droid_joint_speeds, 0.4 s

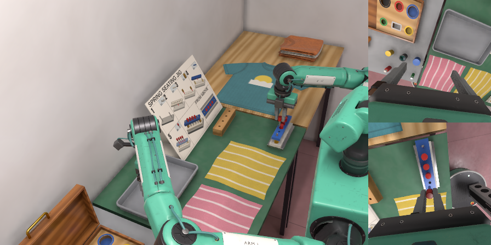R joints 105 104 -89 134 -81 104 -50, 313 -476 139, 0 0 -100, -99 15 0, 17. L joints 112 25 -94 83 109 -98 59, 624 99 260, 0 0 -100, 0 -100 0, 110. Torso joints 477. Base. Camera 172 901 1200, 30 -73 -62, -94 -33 -6

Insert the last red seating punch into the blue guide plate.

[-0.04, 0.03, -0.04, 0.02, -0.06, -0.07, -0.02, 0.88, 0.00, 0.00, 0.00, 0.00, 0.00, 0.00, 0.00, 0.00, 0.000, 0.000, 0.000, 0.000]
